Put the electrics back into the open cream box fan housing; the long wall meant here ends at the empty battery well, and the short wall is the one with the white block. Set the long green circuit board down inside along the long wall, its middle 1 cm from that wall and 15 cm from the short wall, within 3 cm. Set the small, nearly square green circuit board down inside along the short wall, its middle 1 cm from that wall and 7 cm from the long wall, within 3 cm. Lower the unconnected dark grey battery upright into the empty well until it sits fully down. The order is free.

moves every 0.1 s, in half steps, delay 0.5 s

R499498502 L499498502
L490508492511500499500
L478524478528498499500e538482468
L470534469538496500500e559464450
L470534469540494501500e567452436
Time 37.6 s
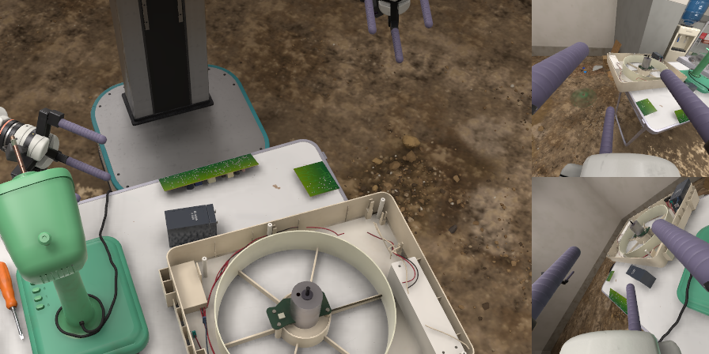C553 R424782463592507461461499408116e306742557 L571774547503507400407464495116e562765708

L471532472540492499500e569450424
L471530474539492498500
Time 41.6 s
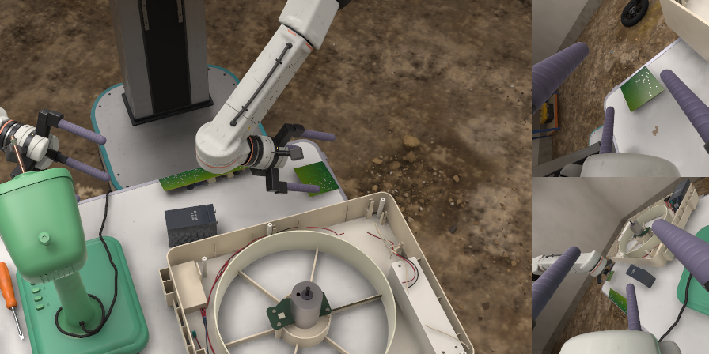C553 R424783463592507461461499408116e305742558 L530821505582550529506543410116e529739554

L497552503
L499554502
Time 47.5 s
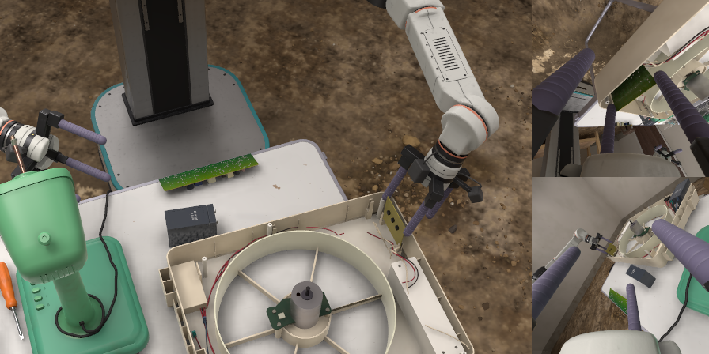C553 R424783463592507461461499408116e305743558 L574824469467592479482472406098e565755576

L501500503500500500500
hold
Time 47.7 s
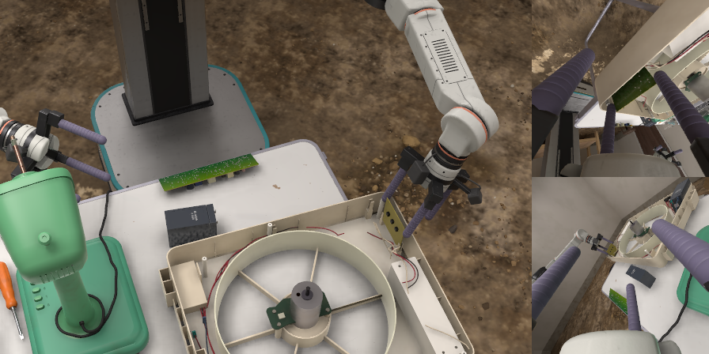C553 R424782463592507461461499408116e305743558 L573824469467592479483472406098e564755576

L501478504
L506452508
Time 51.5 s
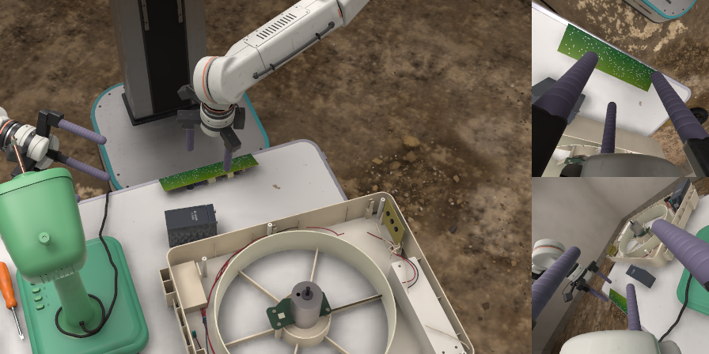C553 R424783463592507461461499408116e305742558 L473820508494599514553492584088e550739563

hold
L504518493
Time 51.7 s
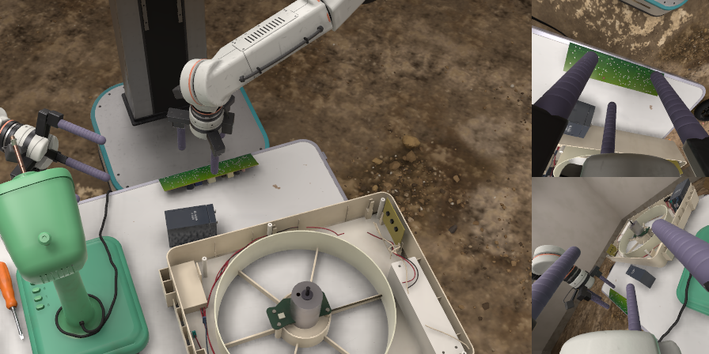C553 R424783463592507461461499408116e305742558 L469824509495599514562492578088e547740562

L508544482
L508554477e485540495
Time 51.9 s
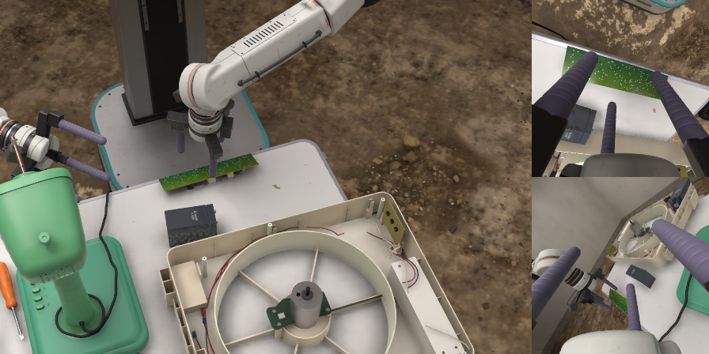C553 R424783463592507461461499408116e305742558 L469826509495599513563493577088e547741562

L506550481498500499482
L508532482
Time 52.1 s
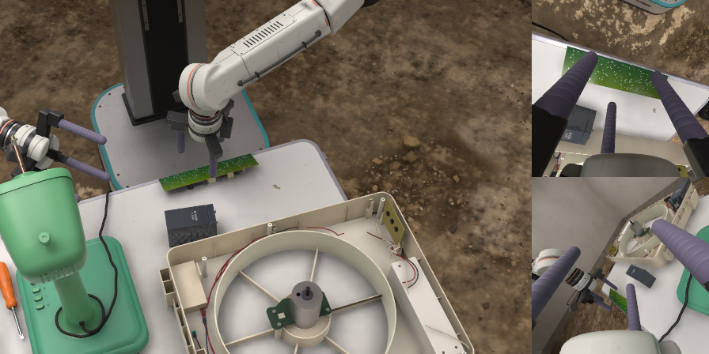C553 R424782463592507461461499408116e305742558 L469826510495599513563493577088e547741561

L509510480
L507498485
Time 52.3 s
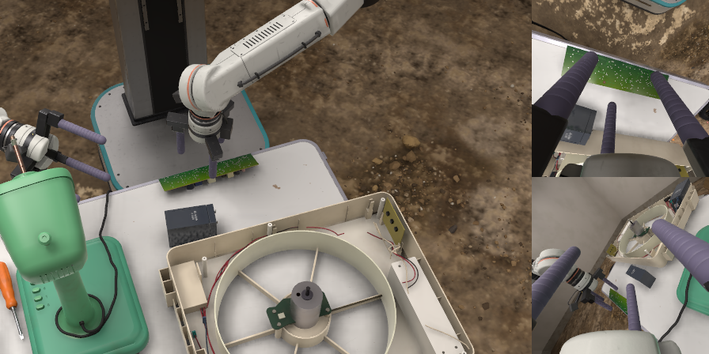C553 R424782463592507461461499408116e305742558 L469828509495599513563493577088e546742561

hold
hold
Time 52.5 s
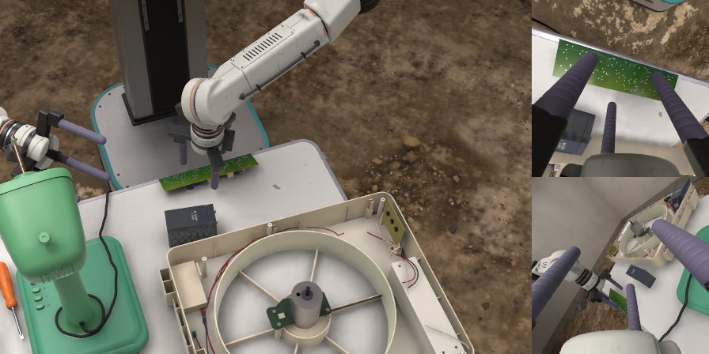C553 R424782463592507461461499408116e305742558 L470834506495599514563492577088e545747560

L502498501499500502490
L502498501499500502460
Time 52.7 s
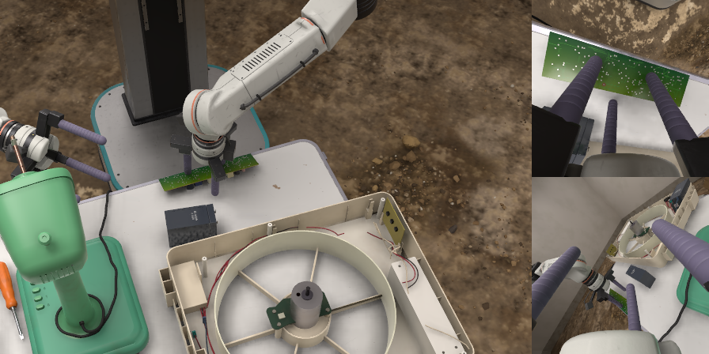C553 R424783463592507461461499408116e305742558 L471839504496599513563492577070e543749560

L501498503500500500460
L501500504500500500460
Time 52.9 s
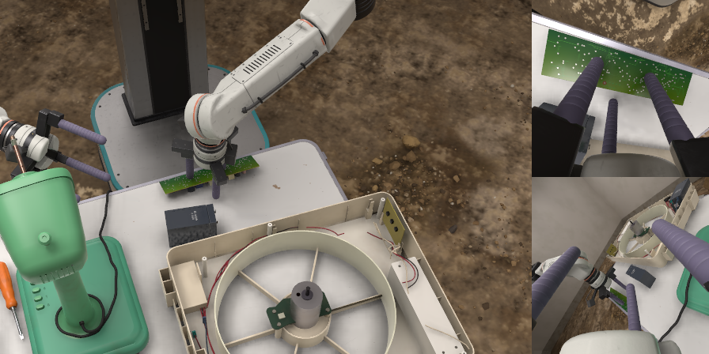C553 R424783463592507461461499408116e305742558 L471839502496599513563493577070e542749560

L501502503500500500462
L501504503
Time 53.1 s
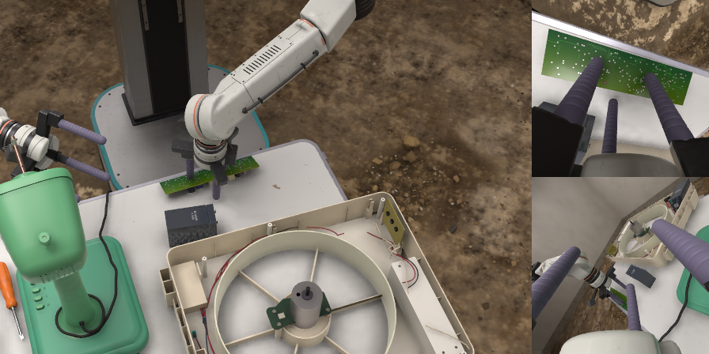C553 R424783463592507461461499408116e305742558 L471839502496599513563493577070e542749560

L501508503
L501504503
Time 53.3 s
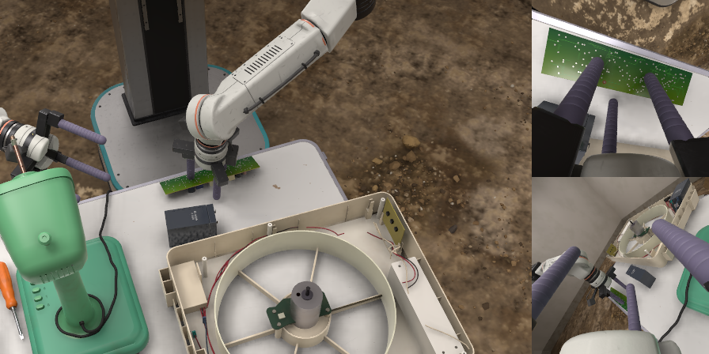C553 R424782463592507461461499408116e305742558 L472839501495599513563493577063e543749560

L501498503
L501492503
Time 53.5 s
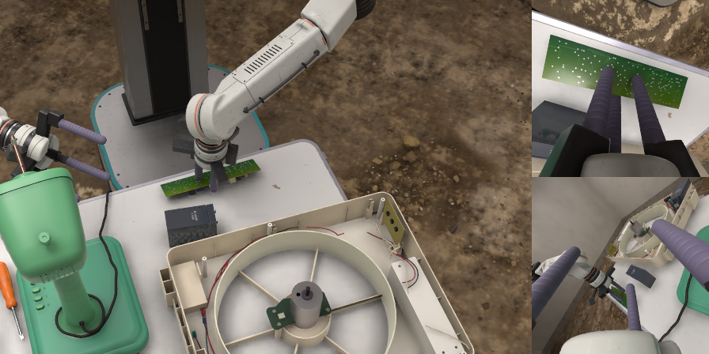C553 R424782463592507461461499408116e305742558 L472838501495599513563493577033e543749560

L501486503
L502482501
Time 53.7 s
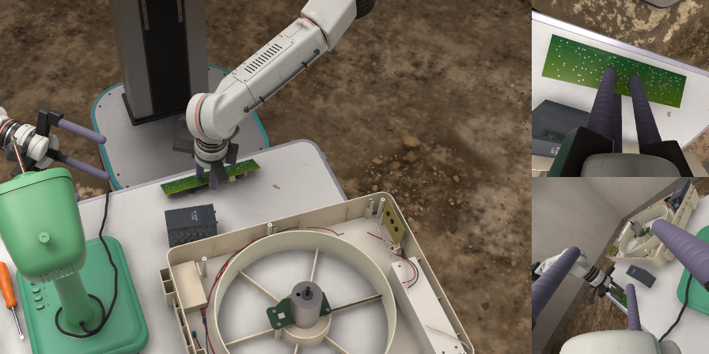C553 R424782463592507461461499408116e305742558 L472837501495599514563493577027e542748560

L502480501
L501478503
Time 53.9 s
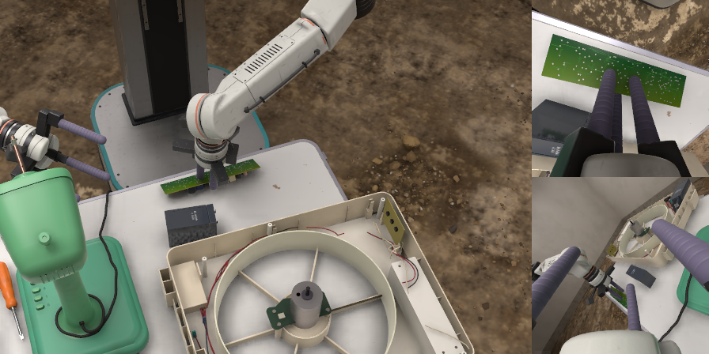C553 R424783463592507461461499408116e306742558 L472837501494599514563492577025e542748560

L501474503
L499464502
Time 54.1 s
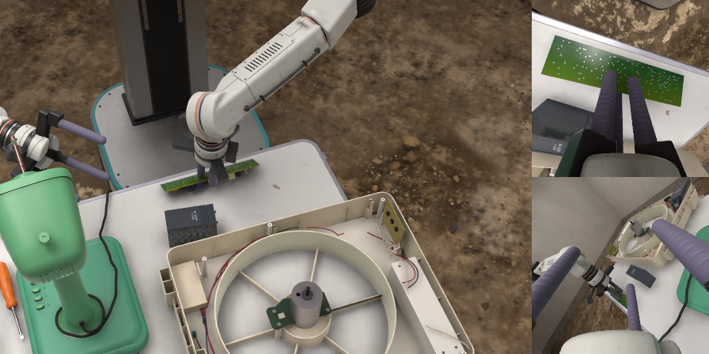C553 R424783463592507461461499408116e305742558 L471835502494599515563492577020e543747560

L499452502
L501438503
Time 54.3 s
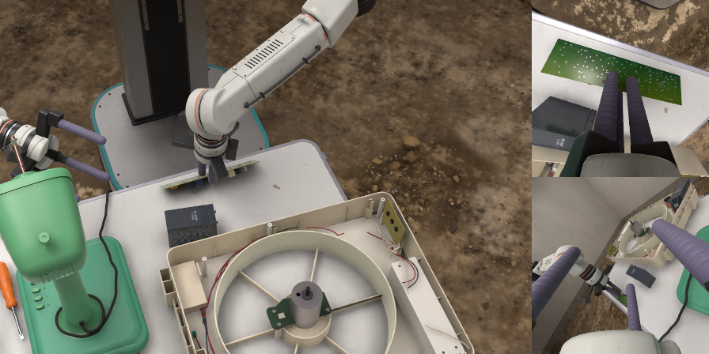C553 R424783463592507461461499408116e305742558 L471834502495599514563492577015e543746560

L504428501
L506426500498500499500
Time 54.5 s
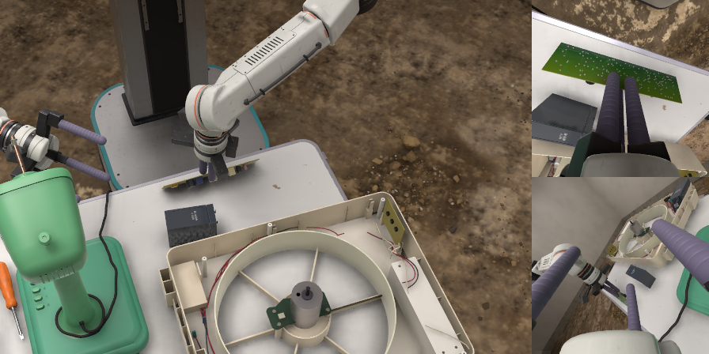C553 R424783463592507461461499408116e305742558 L472831502495599514563493577011e544745560

L515436494496500499500
L534456486494502498500
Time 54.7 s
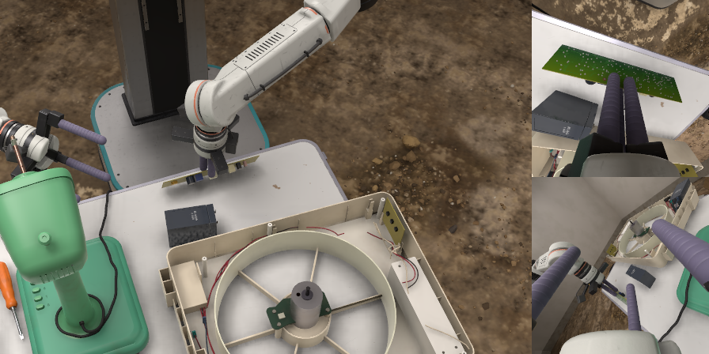C553 R424782463592507461461499408116e305742558 L471828502495599513563493577010e544743560

L554476476491502497500
L569490468485500495500
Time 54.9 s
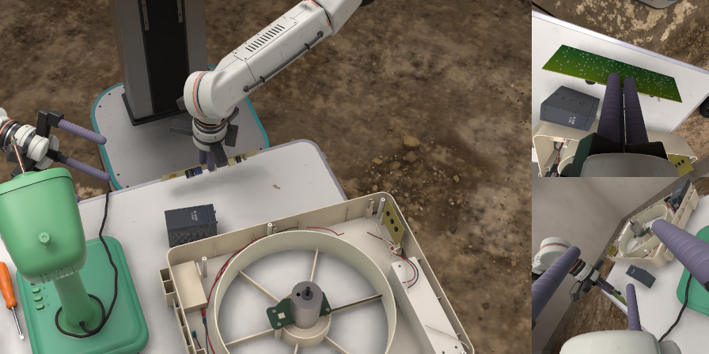C553 R424782463592507461461499408116e305742558 L471821501495599513563493577010e545739560

L576496466484502492500e531498521
L579498465484502492500
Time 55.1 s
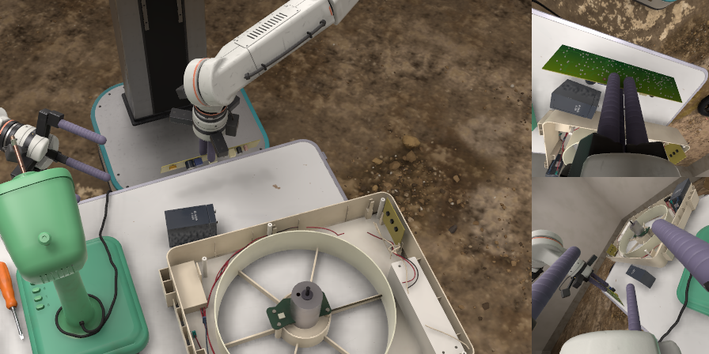C553 R424782463592507461461499408116e305742558 L472813501495599512563494577010e545734561

L578498462483502494500
L580496463483500494500
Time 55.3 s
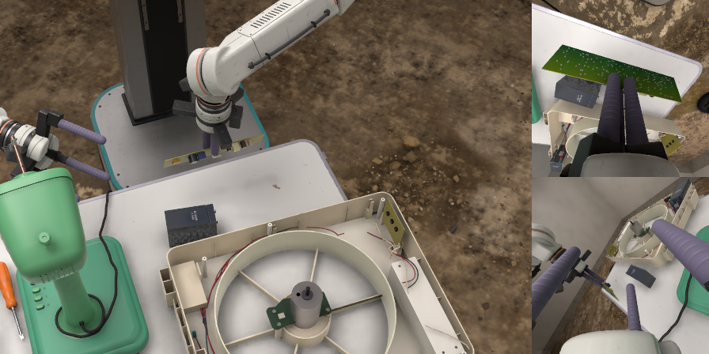C553 R424782463592507461461499408116e305742558 L475808500496599510564495577009e547730562

L580496463483500494500
L580496463481502494500
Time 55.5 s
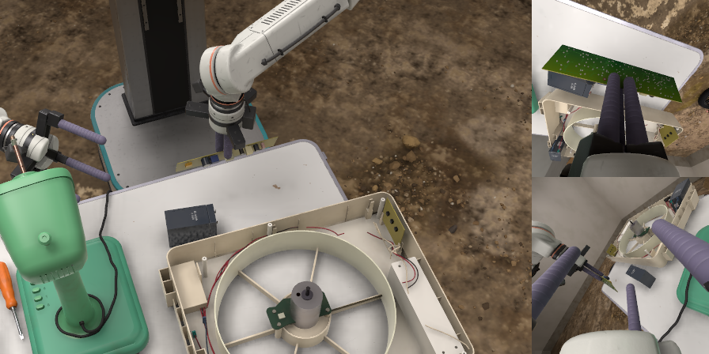C553 R424783463592507461461499408116e305742558 L483807496498600505564498577009e551729565

L579498465482502492500
L577496464484502492500
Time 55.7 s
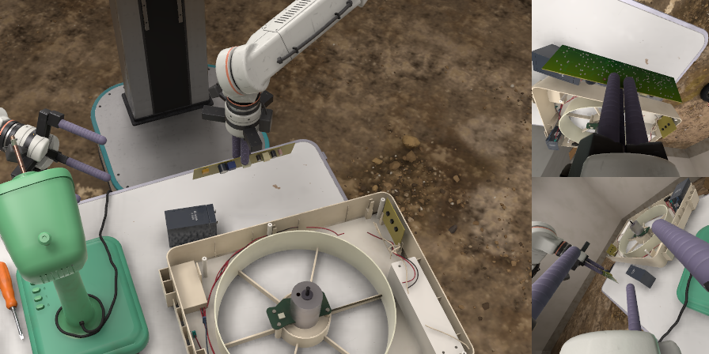C553 R424783463592507461461499408116e305743558 L492807492500600499564501577009e554729567

L575496464483502494500
L575500466483500494500
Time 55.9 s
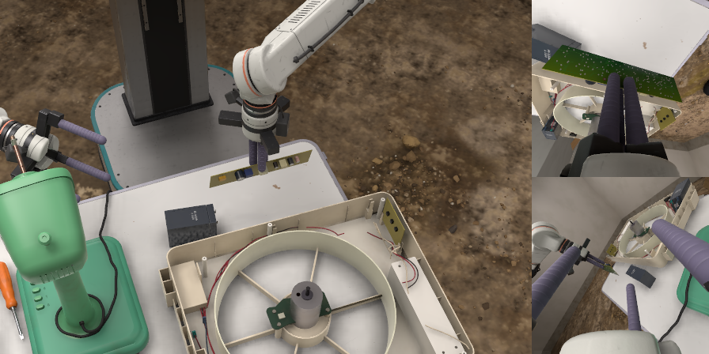C553 R424782463592507461461499408116e305743558 L501807487502600492565504576009e558729570

L561508474487500496500
L534520486492500497500e510526508
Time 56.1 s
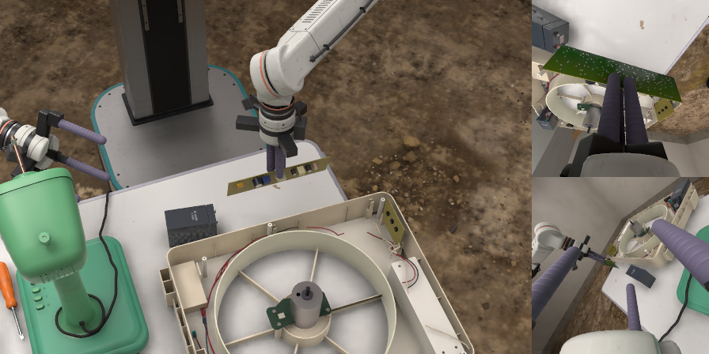C553 R424782463592507461461499408116e305743558 L509807483505599486565508575009e561729573

L509526497496500499500
L501518503
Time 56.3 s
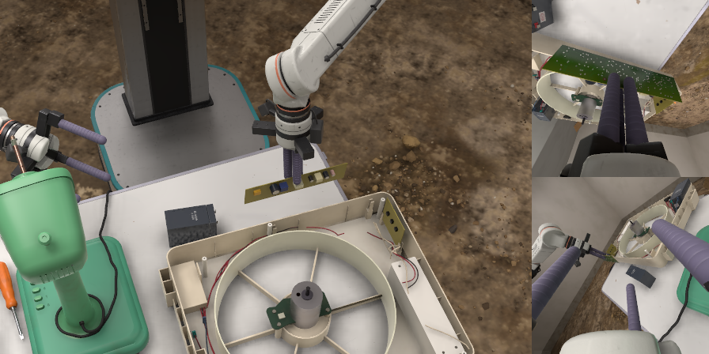C553 R424782463592507461461499408116e305743558 L518807479507598479566511574009e564729575

hold
L501498503
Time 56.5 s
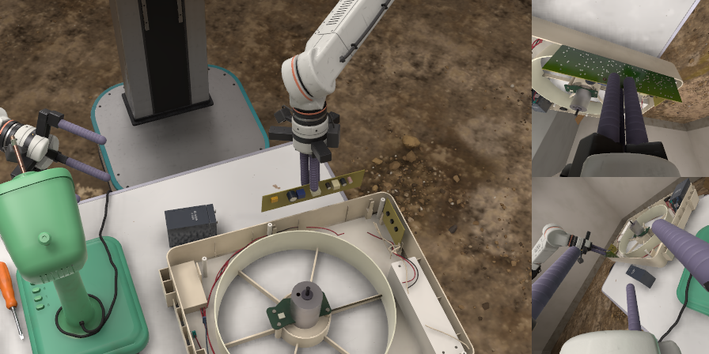C553 R424783463592507461461499408116e305743558 L526807474509596473566514573009e567730577

hold
hold
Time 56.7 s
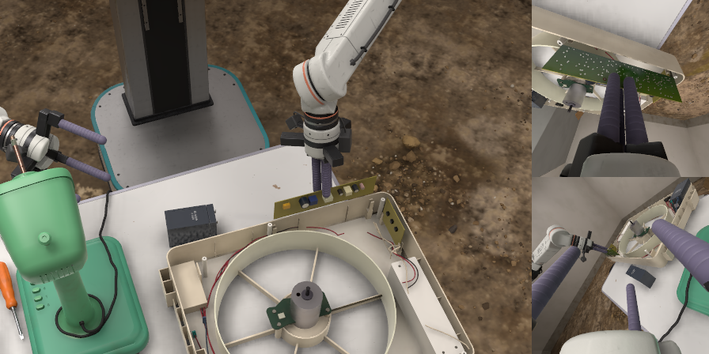C553 R424782463592507461461499408116e305742558 L531809472510595471567516573009e568732578

L502498501502500501500
L502500501
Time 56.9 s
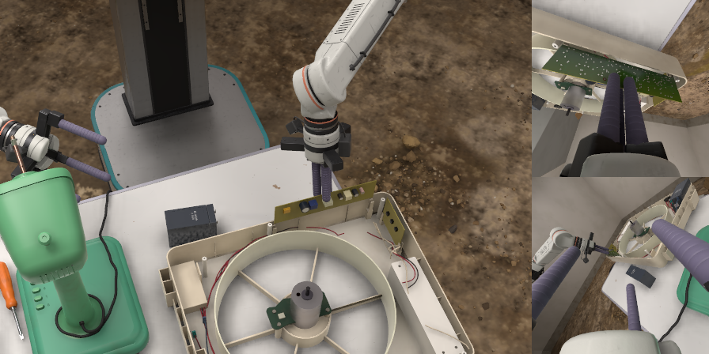C553 R424783463592507461461499408116e305742558 L531812472510595470567516573009e568734578

L501508503502500501500
L501514503
L501522503
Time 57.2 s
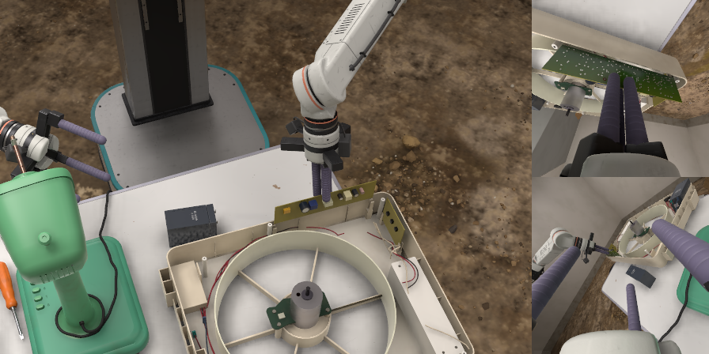C553 R424783463592507461461499408116e305742558 L531812472510595470567516573009e568734578

L499530502
L499534502
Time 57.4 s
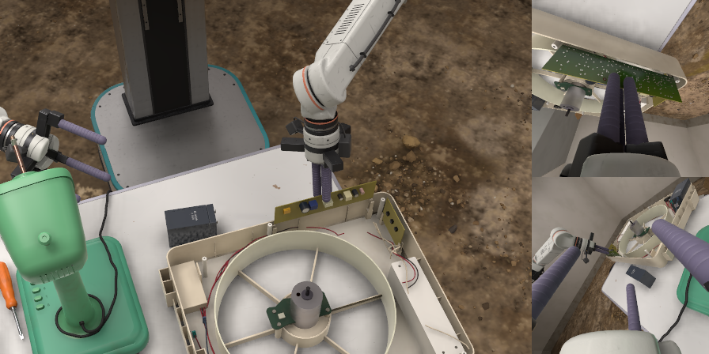C553 R424783463592507461461499408116e305742558 L531812472510595471567515573009e568734578

L501526503
L501514503
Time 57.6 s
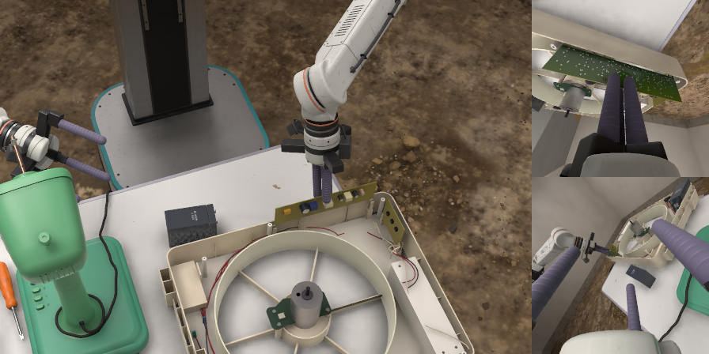C553 R424783463592507461461499408116e305742558 L531813472510595471567515573009e567734578

hold
hold
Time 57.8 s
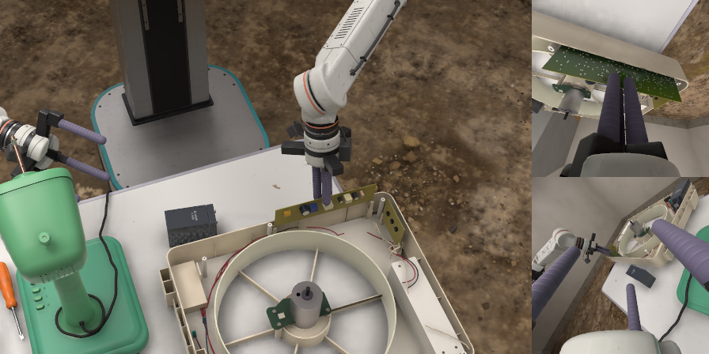C553 R424782463592507461461499408116e305742558 L531815472510595472567515573009e567735577

L501498503500500500515
hold
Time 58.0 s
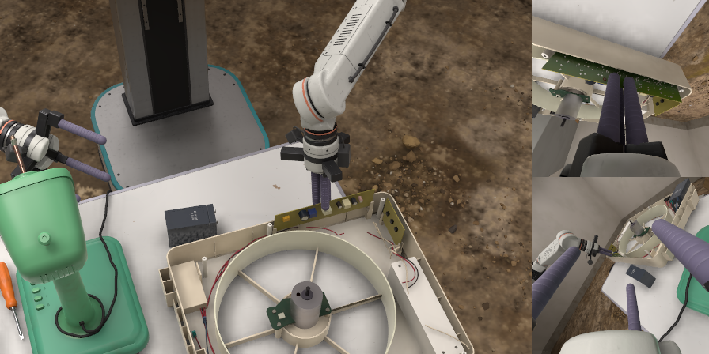C553 R424783463592507461461499408116e305742558 L531819472510595472567515573009e567737577

hold
hold
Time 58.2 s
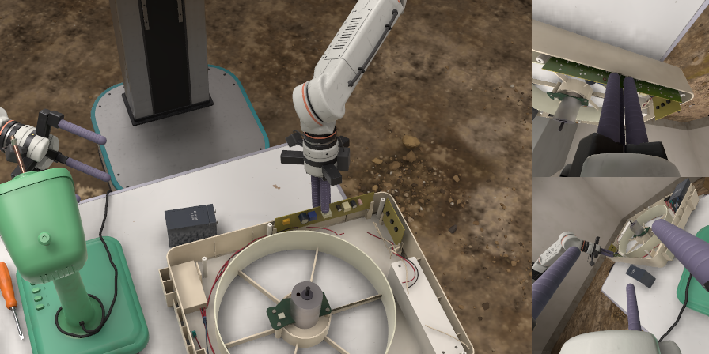C553 R424783463592507461461499408116e305742558 L531821472510595472567515573009e567738577

R505500504501498503492 L499494504
R534516507512492515500e521472463 L501474504
R565532509525484525484e539444433 L504450506498500499500
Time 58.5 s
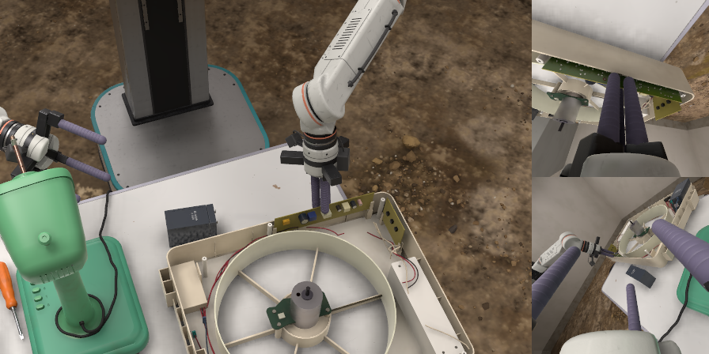C553 R424783463592507461461499408116e305742558 L531821472510595472567515573009e567738577

R575536510530482531500e557430418 L518448516494500498500
R570536511528484530500e567426419 L534460532489500496500
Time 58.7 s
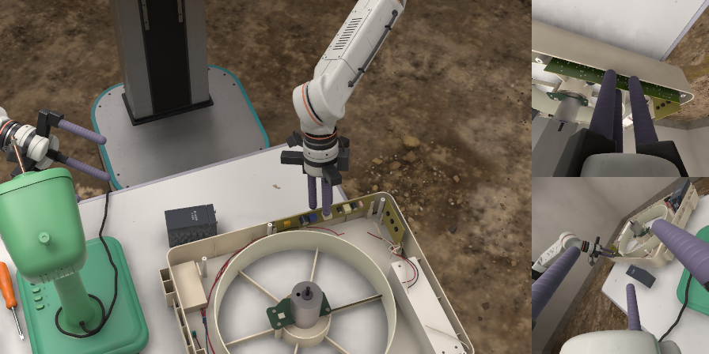C553 R424783463592507461461499408116e305742558 L531821472510595472567515573024e567738577

R566534511526484530492e579426421 L543468544485500493500
R564532511524484529500e588432424 L545470549485500493500
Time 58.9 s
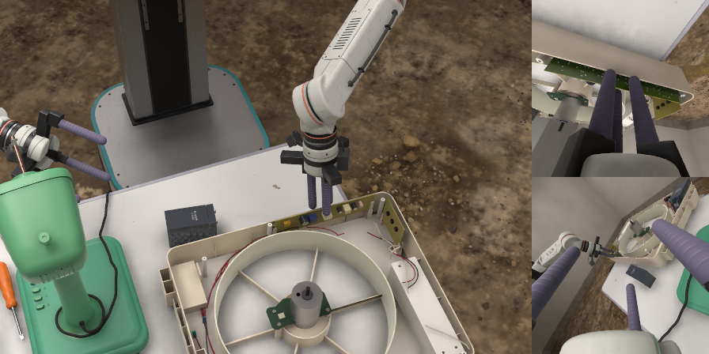C553 R424783463592508461461499408116e306741557 L531821472510595472567515573024e567738577

R562532510525484527500e595442428 L546472551484498492500
R562534510527484528493e603456431 L550474554484498492500
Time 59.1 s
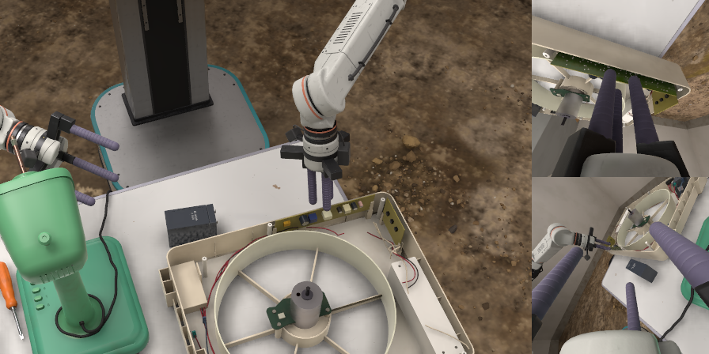C553 R431787464593519468467504406100e310736550 L531816472510595471567515573024e568736578

R564536511528484530500e612466434 L553472555482500492500
R563536512526484530500e612482440 L556470559480500491500
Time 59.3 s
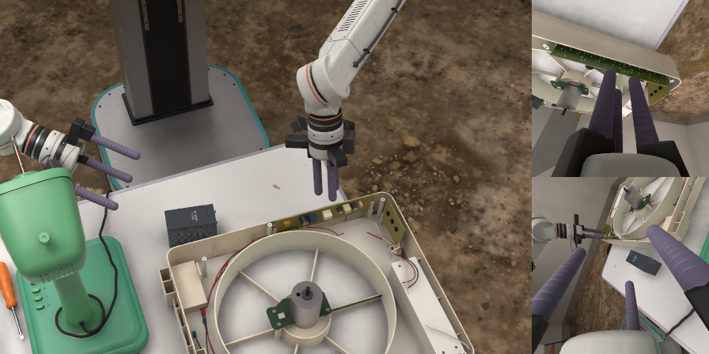C553 R439791465591533477472512405100e317728542 L535811475512594467567517572024e572733583

R547544509518488521500e587508453 L561468564480498489500
R523552506511494512500 L561464564480498489500
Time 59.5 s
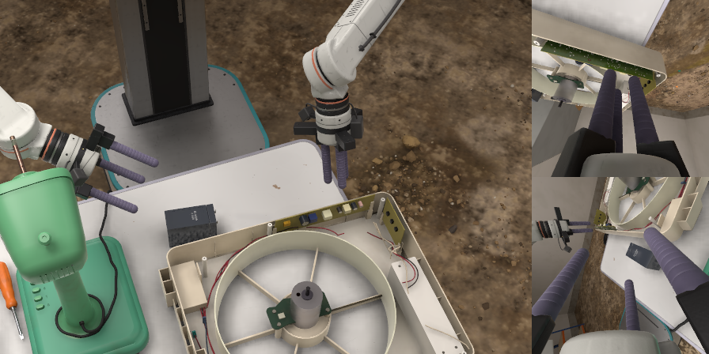C553 R446795466588545487477518404092e326720534 L539808481514591461568519571024e577732590

R505534504 L539476542485500493500
R499510502 L511492516
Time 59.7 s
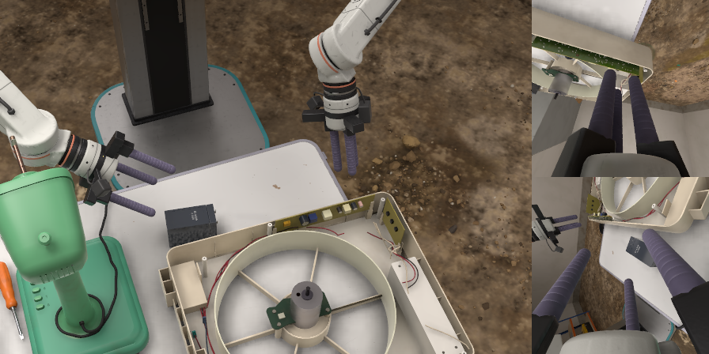C553 R453799466584555498481526405085e337715526 L545805487517588455568522570024e583731599

hold
hold
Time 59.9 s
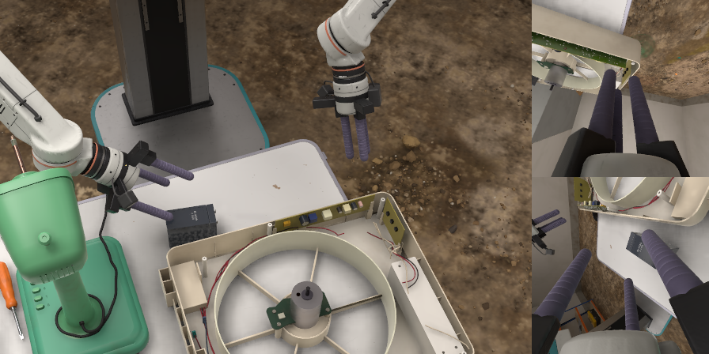C553 R460804468577563509483533407085e349713520 L551802493520583449569525568024e587731609

R499498502
hold
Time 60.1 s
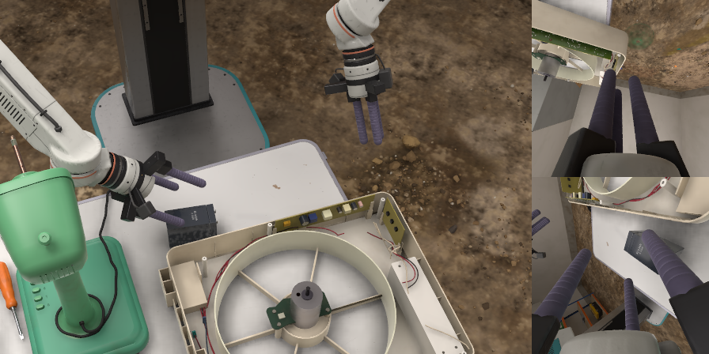C553 R464810468573567514484537408085e355715516 L558798500524578442569528567024e591732621

R499494504 L499496502
R496494505 L500496500
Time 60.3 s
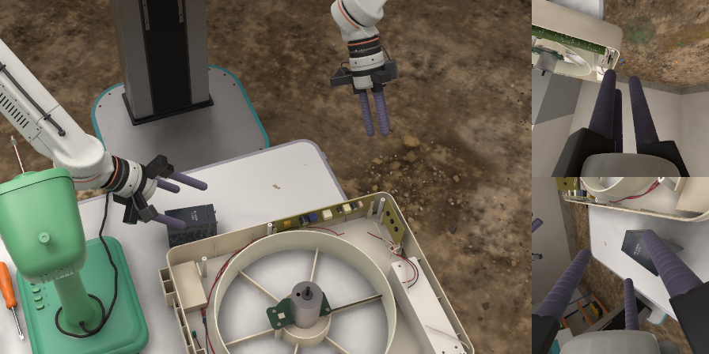C553 R464811468573567514484537408085e356715516 L560797502525576440570529566024e592732625

hold
hold
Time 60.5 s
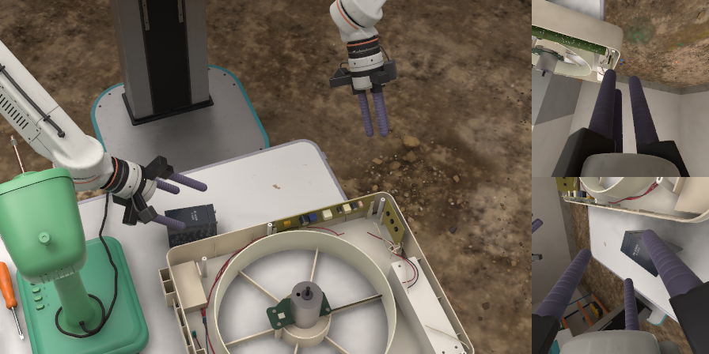C553 R464811468573567514484537409085e356716516 L560798502525576440570529566024e592732624

hold
R514518502
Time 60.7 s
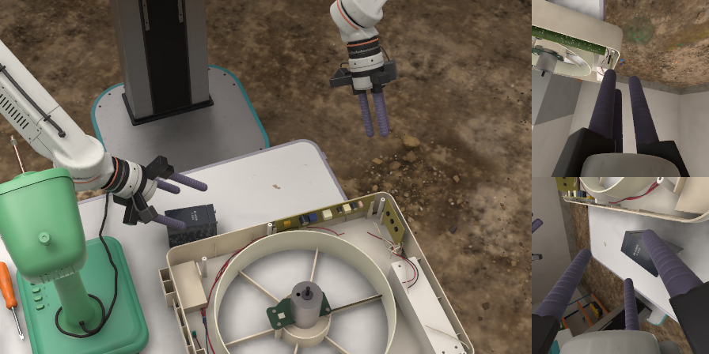C553 R464811468573567514484537408085e356715516 L560798502525576440570529566024e592732625

R526538504
R524544504
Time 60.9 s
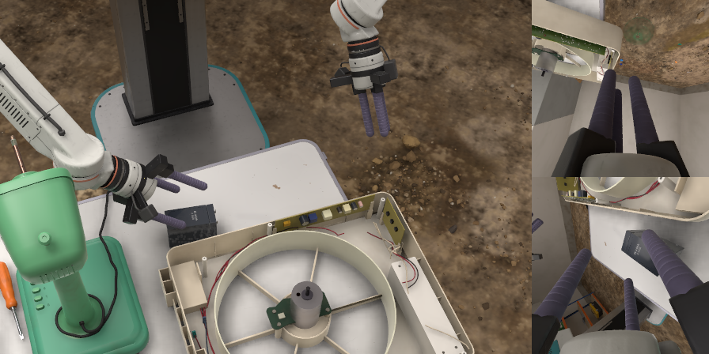C553 R464811469573567514484537408085e356715516 L560797502525576441570529566024e592732624

R516540503
R508536503
